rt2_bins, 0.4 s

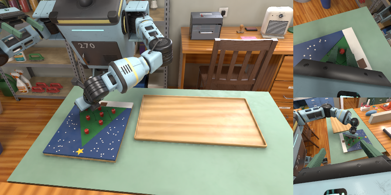R 412 -129 343, 15 85 -51, 99 -10 13, 110. L 510 67 38, -37 -52 -77, -82 58 0, 27. Base. Camera 1134 441 593, -78 -13 -61, -13 99 -4

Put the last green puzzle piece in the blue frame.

0 128 128 128 128 128 128 0 128 128 131 128 128 128 182 128 128 128
